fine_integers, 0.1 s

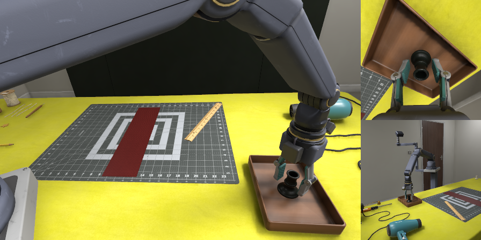R 661 -48 801, 0 0 -100, 9 -100 0, 48. Camera 283 -235 1192, 38 77 -51, 88 -48 -6
66113,-4793,80063,31363,1422,36,4801

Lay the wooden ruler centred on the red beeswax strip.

66103,-4802,80065,31352,1426,44,5106
